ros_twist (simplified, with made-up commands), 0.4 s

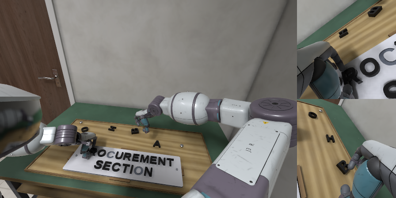R 719 -198 119, 0 0 -100, 83 56 0, 27, tips 24 25 133, 25 91 135, 9 54 93. L 610 103 27, 0 1 -100, -99 13 0, 24, tips 24 -27 134, 25 -88 135, 9 -56 78. Base. Camera 28 -204 689, 89 -4 -46, -2 -100 5

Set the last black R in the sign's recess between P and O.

right_twist: {linear: {x: 0.000, y: 0.000, z: 0.000}, angular: {x: 0.00, y: 0.00, z: 0.00}}
right_gripper: {position: 0.027}
right_thumb: {thumb_x: 0.000, thumb_y: 0.000, thumb_z: 0.000}
right_index: {index_x: 0.000, index_y: 0.000, index_z: 0.000}
right_middle: {middle_x: 0.000, middle_y: 0.000, middle_z: 0.000}
left_twist: {linear: {x: 0.000, y: 0.000, z: -0.013}, angular: {x: 0.00, y: 0.00, z: 0.00}}
left_gripper: {position: 0.008}
left_thumb: {thumb_x: 0.000, thumb_y: 0.000, thumb_z: 0.000}
left_index: {index_x: 0.000, index_y: 0.000, index_z: 0.000}
left_middle: {middle_x: 0.000, middle_y: 0.000, middle_z: 0.000}
cmd_vel: {linear: {x: 0.000, y: 0.000}, angular: {z: 0.000}}
